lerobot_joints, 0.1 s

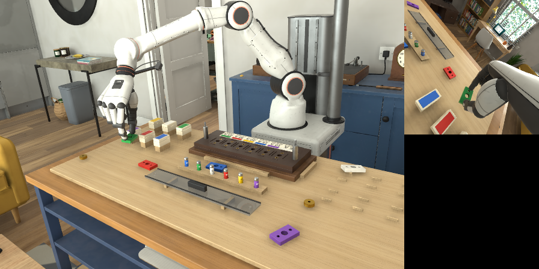R joints 37 31 76 19 68 -94, 674 -299 937, 1 0 -100, 92 38 0, 20, tips 22 38 176, 23 94 177, 9 64 89, -14 61 80, -31 59 73. Torso joints 407. Base. Camera 1372 618 1358, -71 -60 -37, -62 78 -7
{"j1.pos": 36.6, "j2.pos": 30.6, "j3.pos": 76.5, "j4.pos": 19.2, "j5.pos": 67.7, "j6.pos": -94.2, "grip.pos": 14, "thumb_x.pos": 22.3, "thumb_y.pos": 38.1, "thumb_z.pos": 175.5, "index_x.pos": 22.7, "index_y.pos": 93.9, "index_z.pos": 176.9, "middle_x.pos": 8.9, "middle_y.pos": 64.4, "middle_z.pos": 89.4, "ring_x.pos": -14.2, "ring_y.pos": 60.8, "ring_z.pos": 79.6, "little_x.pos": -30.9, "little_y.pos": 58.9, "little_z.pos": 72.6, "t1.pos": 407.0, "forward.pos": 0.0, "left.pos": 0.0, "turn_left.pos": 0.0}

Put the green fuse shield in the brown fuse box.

{"j1.pos": 34.8, "j2.pos": 21.5, "j3.pos": 86.4, "j4.pos": 19.8, "j5.pos": 63.5, "j6.pos": -88.5, "grip.pos": 3, "thumb_x.pos": 22.9, "thumb_y.pos": 55.5, "thumb_z.pos": 171.3, "index_x.pos": 25.0, "index_y.pos": 75.2, "index_z.pos": 171.0, "middle_x.pos": 8.9, "middle_y.pos": 63.6, "middle_z.pos": 90.2, "ring_x.pos": -14.4, "ring_y.pos": 61.2, "ring_z.pos": 79.0, "little_x.pos": -30.3, "little_y.pos": 58.9, "little_z.pos": 72.7, "t1.pos": 406.9, "forward.pos": 0.0, "left.pos": 0.0, "turn_left.pos": 0.0}
